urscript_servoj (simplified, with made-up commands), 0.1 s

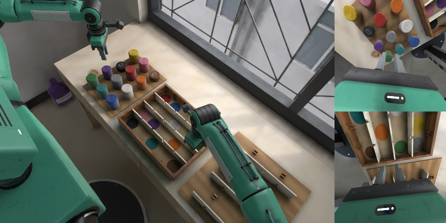R joints 98 43 -98 114 94 -85 -20, 524 -169 141, 0 0 -100, 100 0 0, 28. L joints 130 66 -123 113 106 -88 -3, 504 378 228, 0 -1 -100, -71 -71 1, 25. Torso joints 567. Base. Camera 191 -337 935, 38 38 -85, 73 -68 2
right: servoj([1.7138, 0.7557, -1.7067, 1.9815, 1.6464, -1.4886, -0.3574])
right: rq_move(191)
left: servoj([2.2728, 1.1596, -2.1437, 1.9683, 1.8484, -1.5417, -0.0604])
left: rq_move(198)
set_torso([0.567])
set_base([0.000, 0.000, 0.0000])

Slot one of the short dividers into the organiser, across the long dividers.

right: servoj([1.7325, 0.8931, -1.7241, 2.0754, 1.6447, -1.4977, -0.4008])
left: servoj([2.2742, 1.1587, -2.1429, 1.9680, 1.8492, -1.5435, -0.0598])
set_torso([0.566])
set_base([0.000, 0.000, -0.0003])
